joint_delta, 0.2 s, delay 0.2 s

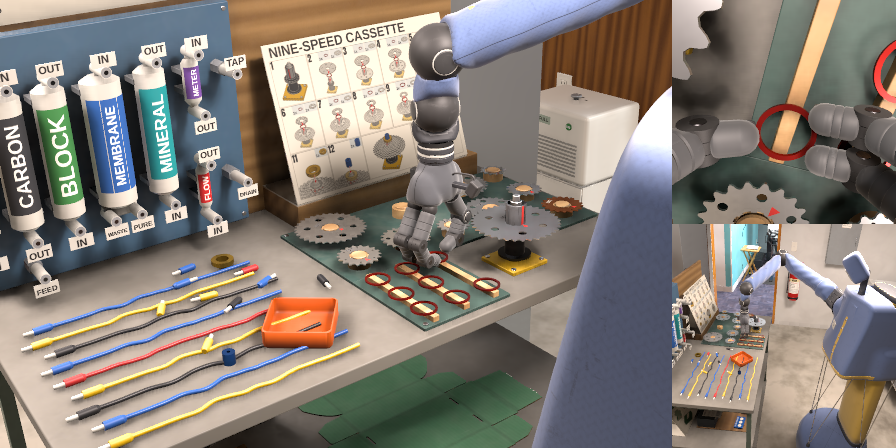R joints 121 55 -132 114 -69 10 54, 675 -402 839, -1 1 -100, -1 100 1, 31, tips 0 -28 158, 15 25 160, -15 26 160. Torso joints 582. Camera -172 675 1521, 65 -64 -41, -72 -69 -5

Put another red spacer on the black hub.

R539513518509456532494485t500503499i500498500m500497500
